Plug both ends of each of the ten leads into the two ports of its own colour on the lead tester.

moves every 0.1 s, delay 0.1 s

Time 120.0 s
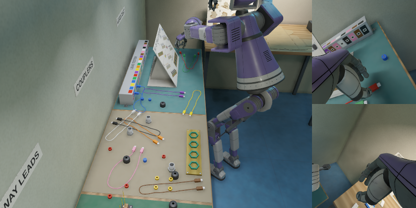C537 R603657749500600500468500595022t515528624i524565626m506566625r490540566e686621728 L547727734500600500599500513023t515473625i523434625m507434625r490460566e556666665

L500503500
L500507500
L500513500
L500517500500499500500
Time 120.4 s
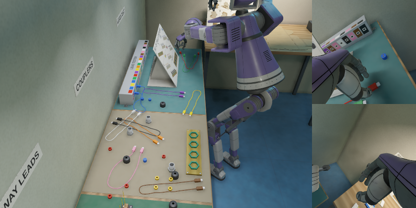C537 R603657749500600500468500595022t515528624i524565626m506566625r490540566e686621728 L547730734500600500599500513023t515473625i523434625m507434625r490460566e557667665

L500517500
L500513500
L500509500
L500506501
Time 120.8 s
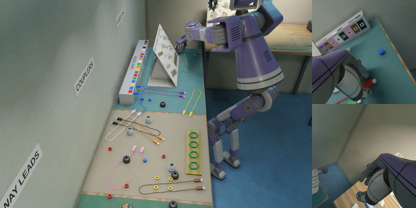C537 R603657749500600500468500595022t515528624i524565626m506566625r490540566e686621728 L547736734500600500599500514023t515473625i523434625m507434625r490460566e560670665

hold
L500501500
hold
hold
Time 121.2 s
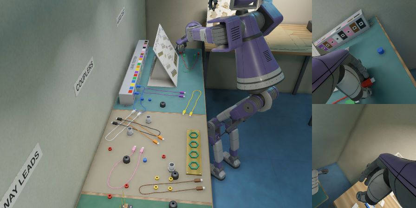C537 R603657749500600500468500595022t515528624i524565626m506566625r490540566e686621728 L547736734500600500599500514023t515473625i523434625m507434625r490460566e560670665

Lt500494500i500504500m500504500
hold
Lt500494500i500504500m500504500
Lt500495500i500504500m500504500
Lt500495500i500504500m500504500
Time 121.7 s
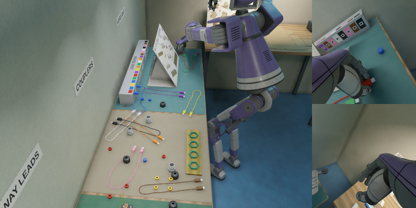C537 R603657749500600500468500595022t515528624i524565626m506566625r490540566e686621728 L547736734500600500599500514013t515467625i524438625m507438625r490460566e560670665

Lt500495500i500504500m500505500
Lt500497499i500501500m500501500
Lt501491497i499503499m499503499r500500499
Lt501486495i499505498m499505497r500500497
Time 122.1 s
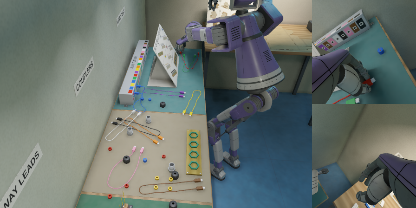C537 R603657749500600500468500595022t515528624i524565626m506566625r490540566e686621728 L547736734500600500599500514010t515465625i524440626m507440626r490460566e560670665

Lt502485494i499507497m499507496
L500498500t501485495i499508497m500508496r500500497
L500494500m500508497r500500497
L501487500
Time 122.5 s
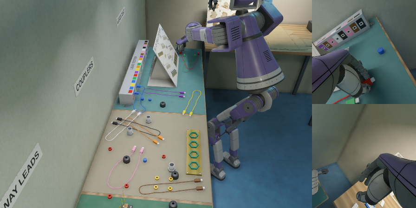C537 R603657749500600500468500595022t515528624i524565626m506566625r490540566e686621728 L547736734500600500599500514008t515464624i524441625m506441625r490460562e560670665

L502480500500501500500r500500497
L511477500500504500500
L525477499500509500500r500499497
L537484499500514500500e493493499
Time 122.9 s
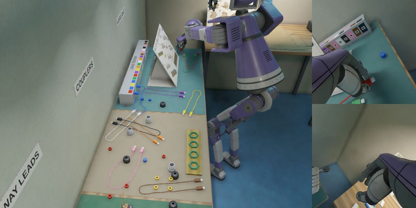C537 R603657749500600500468500595022t515528624i524565626m506566625r490540566e686621728 L550728734500600500599500510008t515464624i524441625m507441625r490460559e556667664

L539497499500519500500e496497499
L532510499499519500500r500499498
L520519500499515499500
L510522500500509499500
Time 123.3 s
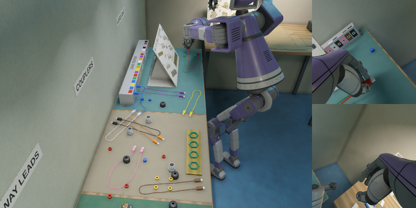C537 R603657749500600500468500595022t515528624i524565626m506566625r490540566e686620728 L564728734499600500599501486008t515464624i524441625m507441625r490458556e555667664

L503519500
L501513500
L501509500
L500506500
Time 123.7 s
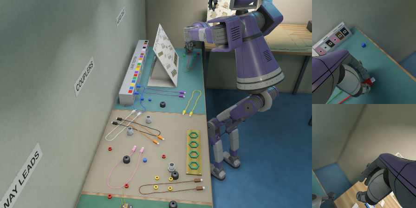C537 R603657749500600500468500595022t515528624i524565626m506566625r490540566e686620728 L566735734500600500598500480008t515464624i524441625m507441625r490458556e556671663

hold
hold
hold
Lt501493498i499504499m500504498r500499500
Lt501500500i500501500m500501500r500501500
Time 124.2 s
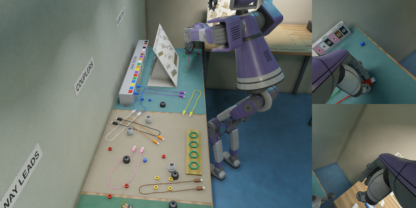C537 R603657749500600500468500595022t515528624i524565626m506566625r490540566e686620728 L566736734500600500598500481008t515464624i524441625m507441625r490458556e557671663

Lt500501500i500499500m500499500r500501500
Lt500501500i500498500m500498500r500501500
Lt500501500i500497500m500497500r500499500
Lt500502500i500497500m500497500r500499500
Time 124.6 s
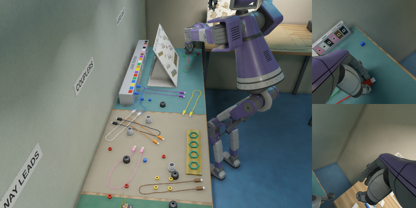C537 R603657749500600500468500595022t515528624i524565626m506566625r490540566e686620728 L566736734500600500598500481012t515466625i524439625m507439625r490459556e557671663

Lt500506500i500495500m500495500r500501504
Li500497500m500497500r500502506
Lr500502506
Lr500501506
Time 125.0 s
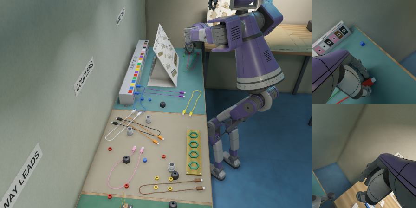C537 R603657749500600500468500595022t515528624i524565626m506566625r490540566e686620728 L566736734500600500598500481022t515471625i524434625m507434626r490460560e557671663

hold
Lr500500503
R499500501500497500500 L500497500
R498500503500493500500 L500493500
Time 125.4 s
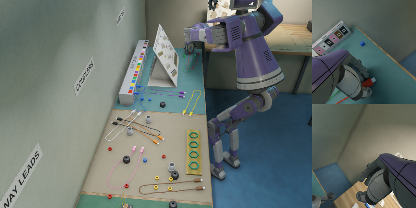C537 R603657749500600500468500595022t515528624i524565626m506566625r490540566e687621728 L566736734500600500598500481022t515472625i524434625m507434626r490460565e556671663

R496500504500489500500 L500484500
R496500505500488500500 L499475498500501500500
R497499504500490501500 L495467490500507500500e474482493
L490464477500515500500
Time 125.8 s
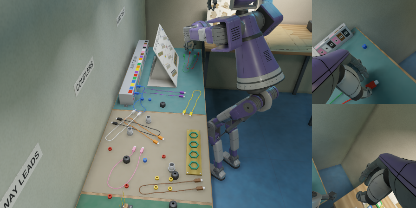C537 R602657751501600500454500589022t515528624i524565626m506566625r490540566e688622728 L565728733500600501598500479022t515472625i524434625m507434626r490460565e551667662

R499500500 L484463464500522500500
L481466456499526500500
L479467453499529500500e444476449
L479466450499530500500e447473441
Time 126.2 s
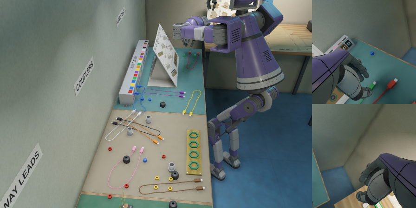C537 R601657751500600500452500588022t515528624i524565626m506566625r490540566e688623728 L559714718500600501586501450022t515472625i524434625m507434626r490460565e528658646

L480467451499530500500e456475437
L480467452499530499500e463477431
L479467452499530499500e470477424
L479467451499530500500e480479422
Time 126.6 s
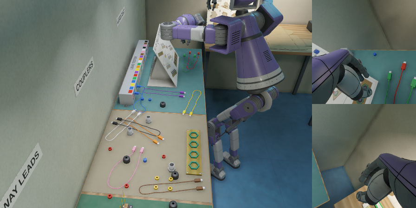C537 R602657751500600500452500588022t515528624i524565626m506566625r490540566e688623728 L550700699500600501558500419022t515472625i524434625m507434626r490460565e512648618

L479466451500530500500e488480417
L479467451499530499500
L482471459500525499500
L487478469500519500500
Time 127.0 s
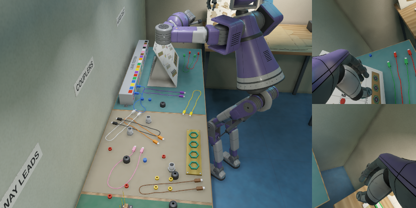C537 R602657751500600500452500588022t515528624i524565626m506566625r490540566e689622728 L542687679500600500521500402022t515472625i524434625m507434626r490460565e510642587

L492487482500512500500
hold
hold
hold
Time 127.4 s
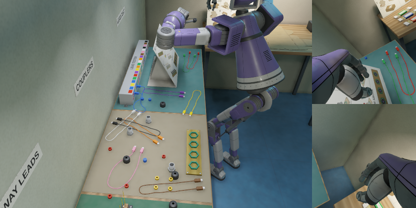C537 R602657751500600500452500588022t515528624i524565626m506566625r490540566e689622728 L539682673500600501507501400022t515472625i524434625m507434626r490460565e511641579

L500500500
hold
Lt500504501i500494502m499503497
Lt499516502i497481503m498515486
Lt500530501i497468501m499521469
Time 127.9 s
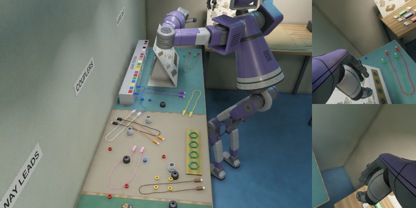C537 R602657751500600500452500588022t515528624i524565626m506566625r490540566e688622728 L539682673500600500507500400028t515477626i524427628m506440621r490460565e511641580

Lt500534498i494468497m500519460
Lt501526496i494479495m501507465
Lm501501480
Li497495498
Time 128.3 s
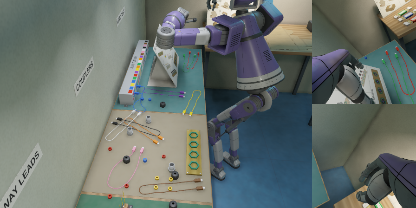C537 R602657751500600500452500588022t515528624i524565626m506566625r490540566e688622728 L539682673500600500507500400068t515511624i517398625m506457577r490460565e511641580

Lm500500497
L500501499t500498501i499503501
L502508497500502500500t500492501i500510501
L504519494500504500500t500489501i500512501
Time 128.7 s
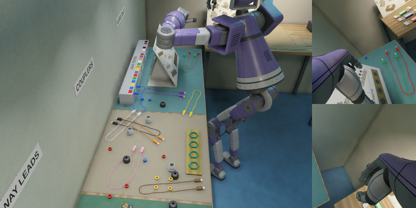C537 R602657751500600500452500588022t515528624i524565626m506566625r490540566e688622728 L539683672500600500506500400066t515510624i515401626m506457574r490460565e511641579

L508534490500506500500t500486501i500511497
L512547485500507500500i500510490
L514553483500509500500i500512483
L514554483500510500500t500499497i501510485
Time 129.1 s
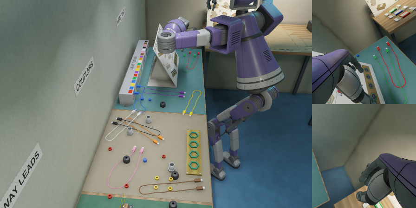C537 R602657751500600500452500588022t515528624i524565626m506566625r490540566e689622728 L544700667500600500496500400043t516496625i515418616m506457574r490460565e512647574

L514555483500510500500t500496493i501510491
L513555483500509500500t500490486i501510498e503513494
L511552486500507500500t500489484i501511500
L508545490500505500500t500490487i501510500
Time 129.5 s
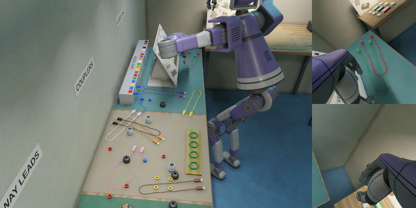C537 R602657751500600500452500588022t515528624i524565626m506566625r490540566e688623728 L549723661500600500483500401027t516486613i517431608m506457574r490460565e514654572

L505531495500503500500t501491494i501505500
L502519498t501491498i500504500
L500509499t501489500i500502500
hold
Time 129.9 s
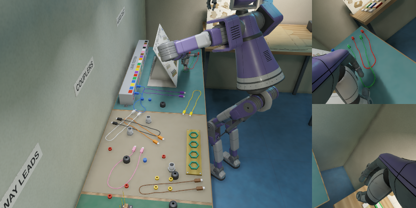C537 R602657751500600500452500588022t515528624i524565626m506566625r490540566e688623728 L550732659500600500480500402013t517475607i518436608m506457574r490460565e514657573

Lt500501499i501502499
Lt500501499i501505498m500500498r500499499
Lt500499500i500501500m500499500r500500501
Lr500500501
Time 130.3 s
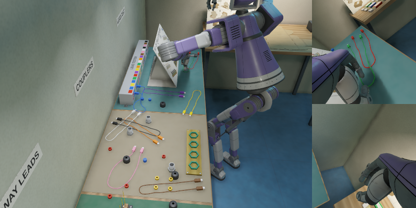C537 R602657751500600500452500588022t515528624i524565626m506566625r490540566e688623728 L550732659500600500481500402009t517473606i518440607m506457573r490460565e514657572

L499502501t500496500
L498507502t501500500i500499500m500500501
L498513503t501498500
L498517503
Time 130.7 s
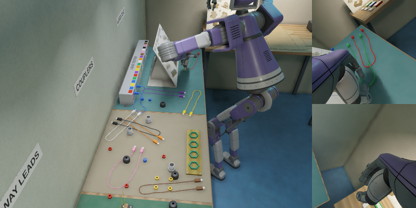C537 R602657751500600500452500588022t515528624i524565626m506566625r490540566e688623728 L550735660500600500481500402008t518470607i518437608m506456574r490460566e514659574

L498517502
L499515501
L499511500
L500507500
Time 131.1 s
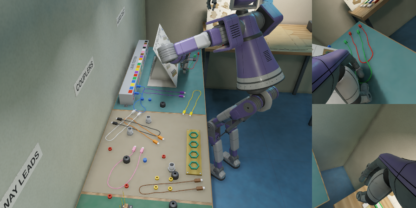C537 R602657751500600500452500588022t515528624i524565626m506566625r490540566e688623728 L549741660500600500480500402007t518469607i518437608m506456574r490460566e514662575

L500503500
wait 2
Lt500497500i500503501
Lt499496500i500504501
L500501500499500500500i500505500
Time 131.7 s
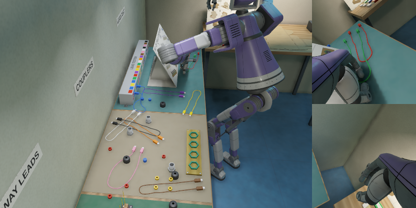C537 R602657751500600500452500588022t515528624i524565626m506566625r490540566e688623728 L549741660500600500481500402004t518467607i518439608m506456574r490460566e514662576

Lt500497500i501505500
Li500505500
Lt500498500i500505500
Lt500498500i500505500
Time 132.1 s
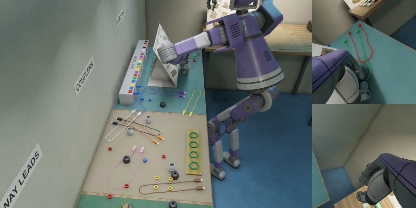C537 R602657751500600500452500588022t515528624i524565626m506566625r490540566e688623728 L549741661500600500481500402000t518464607i519444608m506456574r490460566e514662576

Lt500498500i501505500
Lt500497500
Lt500496500i501505500
R499500499501499500500 Lt500495500i500504499
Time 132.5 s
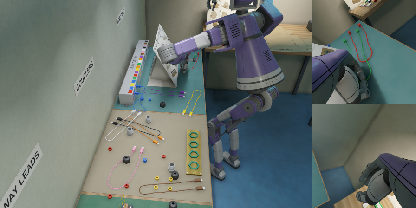C537 R602657751500600500452500588022t515528624i524565626m506566625r490540566e688623728 L549741661500600500481500402000t518461607i519448608m506456574r490460566e514662576

R496500495500495500500 L500500499t500495499i500505498
R491500490500490500500 L500498499t500498499i500502499
R483500483500482500500 L500494501t501496497i501505497m500500498r500500498
R477500477500476500500 L501488503t501495496i501506496m500500497r500500497
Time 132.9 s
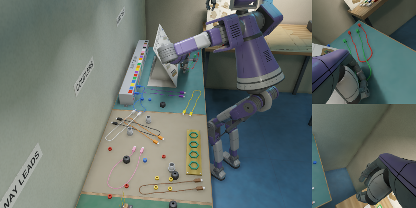C537 R598657747500600500440500580022t515528624i524565626m506566625r490540566e688623728 L549740660500600499481499402000t517461608i519448609m506456574r490460566e514661576

R475500474500473500500 L501482506m500500497
R478500476500475500500e490497502 L502478508i501505497m500500497r500500497
R483500482500481500500 L502472512m500500497r500500497
R490499490500489500500 L503468514m500500497e495488509
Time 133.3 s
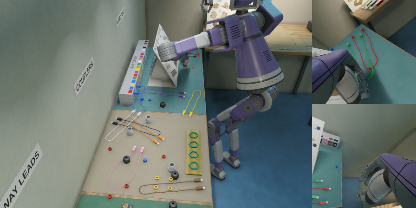C537 R589657738500600501417500555022t515528624i524565626m506566625r490540566e684622729 L550731664500600500481500402000t518461607i519449608m506456570r490460562e513659577

R495500495 L503463517m500500497r500500497e494486512
L504461519m500500497e494486516
L505459522m500500497r500499498
L505458526
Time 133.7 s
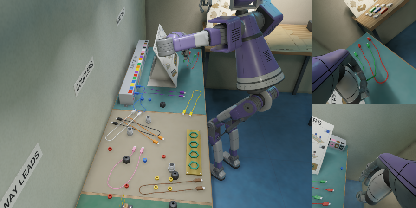C537 R588657736500600501415500552022t515528624i524565626m506566625r490540566e683622729 L551715671500600500481500402000t518461607i519449608m506456566r490460559e511653583

L505458529m500499498r500499499
L505460530r500499499
L506462532
L507464533r500499499e499482535
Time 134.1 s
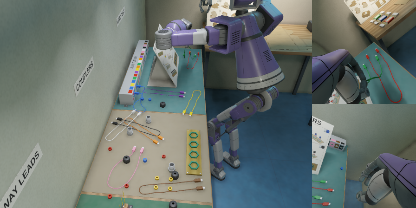C537 R588657737500600501415500552022t515528624i524565626m506566625r490540566e683622729 L554699684500600499481499402000t518461607i519449608m506455564r490458558e509648596

L507464535e502480538
L507463536501500500500e504480537
L507465535
L508463534
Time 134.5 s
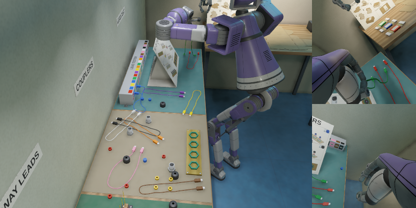C537 R588657737500600500415500552022t515528624i524565626m506566625r490540566e683622729 L557684698500600500480500402000t518461607i519449608m506455564r490458557e510640612

R500499500500499501500 L508462530500502500500
L509461524500504500500
L510461516501507500500
L512458508501509500500e508480514
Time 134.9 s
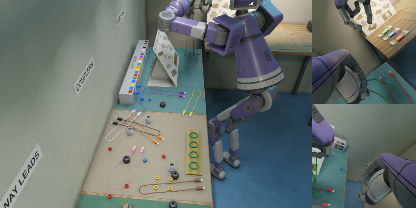C537 R588657737500600500414499552022t515528624i524565626m506566625r490540566e683622729 L560668708500600500475500403000t518461607i519449608m506455564r490458557e514633623

L513458499500512500500e506480508
Re500500500 L515458491500515500500e505482503
L516459482500517500500
R500501500 L516460475500519500500
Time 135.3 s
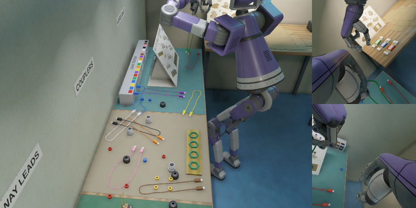C537 R588657737500600500414500552022t515528624i524565626m506566625r490540566e683622729 L566651705500600500456500410000t518461607i519449608m506455564r490458557e516625625

L516462471500520500500
L516467470500520500500
L514472471500518500500
L512476473499516500500
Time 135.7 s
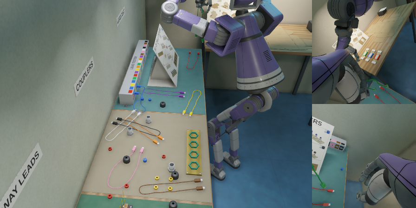C537 R588657737500600500414499552022t515528624i524565626m506566625r490540566e683622729 L573637693500600501433500425000t518461607i519449608m506455564r490458557e517622623

L510482478499512500500e502492498
L508486484499510500500e502493499
L505490489500507500500e501496499
L503493493500504499500e501497500
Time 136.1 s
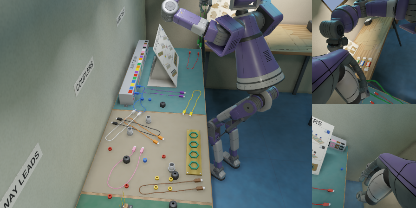C537 R588657737500600500414499552022t515528624i524565626m506566625r490540566e683622729 L576630686500600500423500436000t518461607i519449608m506455564r490458557e517619622

hold
L501499499
L500501500499500500500
L500500500
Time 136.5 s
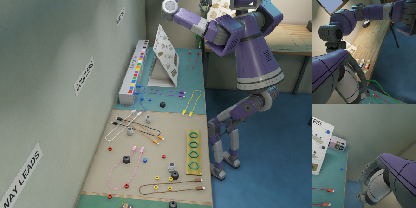C537 R588657737500600500414499552022t515528624i524565626m506566625r490540566e683622729 L577630685500600500422500437000t518461607i519449608m506455564r490458557e517619622

hold
hold
B500501501
B500502507
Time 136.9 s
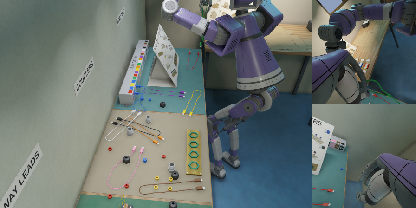C537 R587657737500600500414499552022t515528624i524565626m506566625r490540566e683622729 L576629685500600500422500437000t518461607i519449608m506455564r490458557e517619622

B500505515
B500508525
B500512533
B500515543
